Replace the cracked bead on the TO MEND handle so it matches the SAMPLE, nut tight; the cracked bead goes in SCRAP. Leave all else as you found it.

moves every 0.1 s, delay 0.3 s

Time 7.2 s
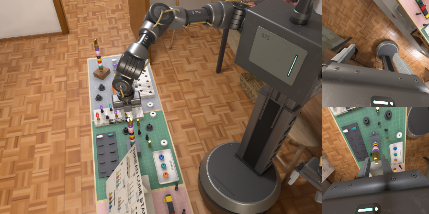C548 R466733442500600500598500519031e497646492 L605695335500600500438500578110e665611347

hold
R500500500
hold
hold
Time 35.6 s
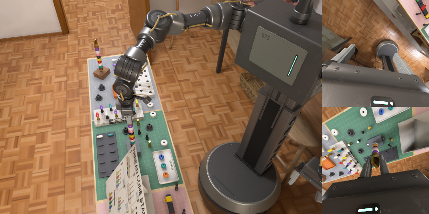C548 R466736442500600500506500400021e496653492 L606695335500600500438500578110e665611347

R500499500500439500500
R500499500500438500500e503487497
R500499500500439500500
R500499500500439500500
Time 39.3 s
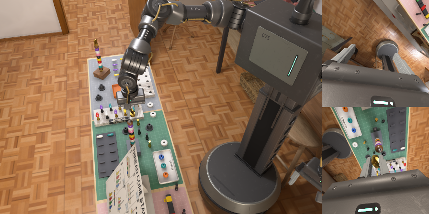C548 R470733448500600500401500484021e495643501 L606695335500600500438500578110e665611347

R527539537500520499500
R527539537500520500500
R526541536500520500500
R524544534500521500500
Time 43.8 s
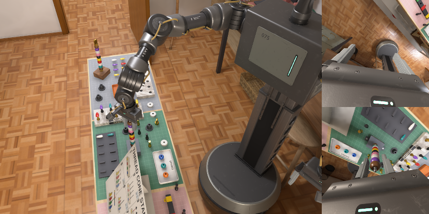C548 R466751441500600500417500556037e497659490 L605695335500600500438500578110e665611347

hold
R500500500500500500463
hold
hold
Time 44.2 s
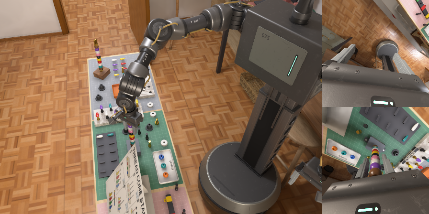C548 R466755441500600500417500556037e497660489 L606695335500600500438500578110e665611347

hold
hold
hold
hold
hold
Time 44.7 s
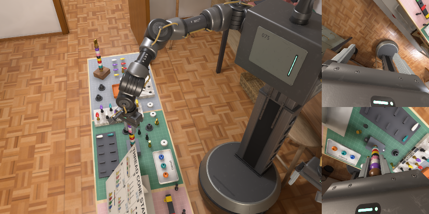C548 R466755441500600500417500556025e497660489 L606695335500600500438500578110e665611347

R500492501
R500483501
R500470500
R501462500
R500456500
R500455500
R500460500
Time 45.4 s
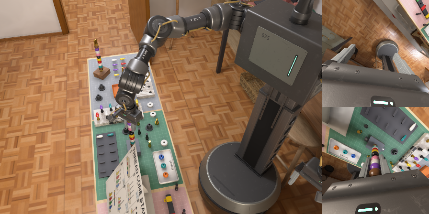C548 R466747441500600500417500556025e497654491 L605695335500600500438500578110e665611347

R500468501
R500478505
R499485510
R498499518500501499500
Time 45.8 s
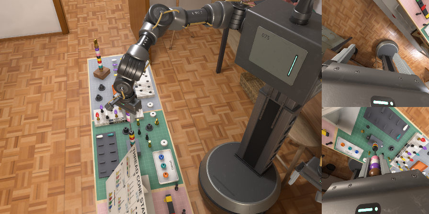C548 R466732441499600500417500556025e497646492 L606695335500600500438500578110e665611347

R497512523
R496527529500503500500
R496537533500503500500
R496543535500504500500
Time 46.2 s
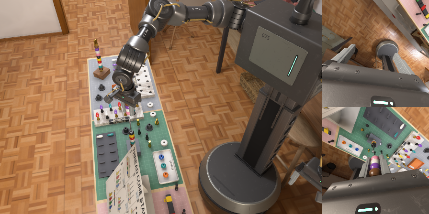C548 R466727446500600500418500557025e495642498 L606695335500600500438500578110e665611347

R497546535500504500500
R497547534500504500500
R497547534500504500500
R497548531500504500500
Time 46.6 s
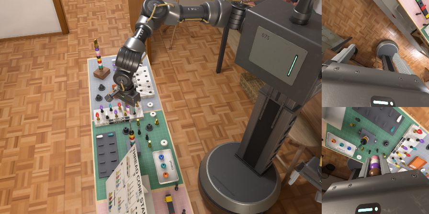C548 R464741458500600500420500560025e491651510 L606695335500600500438500578110e665611347

R497550528499504500500
R498554523500503500500
R498555518500503500500
R499553511500503501500
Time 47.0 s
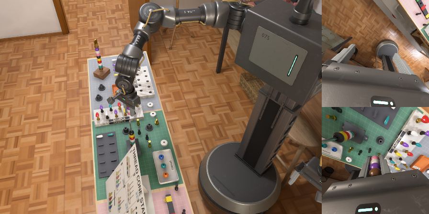C548 R463759471500600500423500564025e489663518 L606695335500600500438500578110e665611347

R499549506499504501500
R500538501
R500528500
R500517500
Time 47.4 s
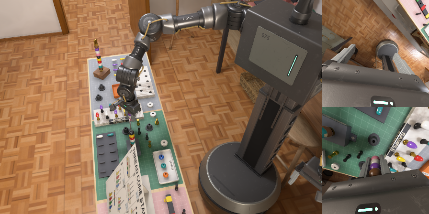C548 R462778477501600500426500567025e489673519 L606695335500600500438500578110e665611347

R500510500
R500505500
R500502500500501500512
R501501500
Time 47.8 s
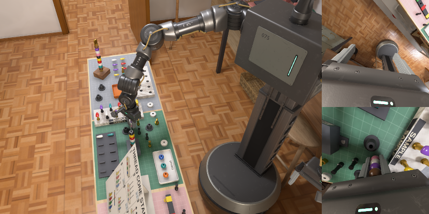C548 R462791477500600500427500569025e491682516 L606695335500600500438500578110e665611347

hold
hold
hold
hold
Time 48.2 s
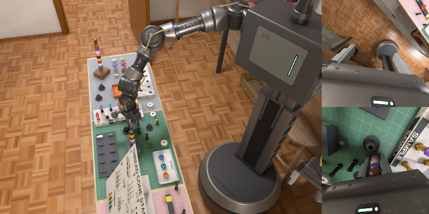C548 R462792477500600500428500569036e492683516 L606695335500600500438500578110e665611347

R500490500500499501500
R499478500499498502500
R499463499495497505500
R500454497492496507500e492465537
R502448491490496508500e495463539
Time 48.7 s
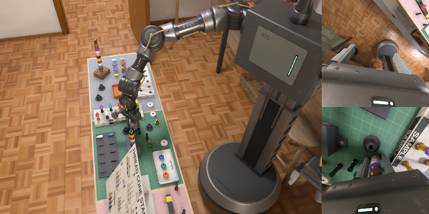C548 R462790477499600500427500569037e491680517 L606695335500600500438500578110e665611347

R505449482489495509500e497469530
R509460470489495508500e499478516
R512472459490495508500e500489503
R514484452490496508500e500499490
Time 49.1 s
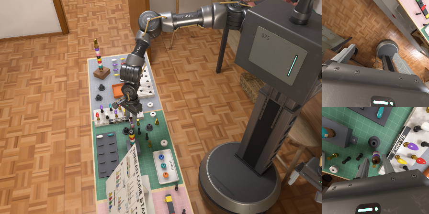C548 R462775476492599491425500566037e489670528 L606695335500600500438500578110e665611347

R515491450490496508500e500504484
R512496456490496507500e500505485
R506498463491496506500
R496501469493497505500
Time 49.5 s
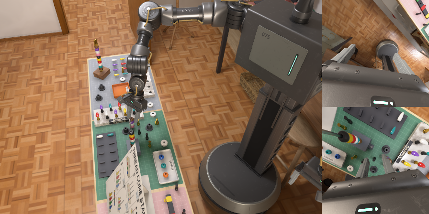C548 R467762459480595475420500560037e488665529 L606695335500600500438500578110e665610347

R490504472494497504500
R488504478
R491503486498499501500
R495501493
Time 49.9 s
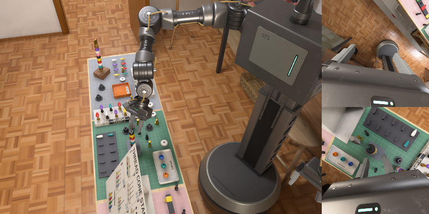C548 R469761447475590465418500557037e489667525 L606695335500600500438500578110e665611347

hold
R501500500
R501500500500500500463
hold
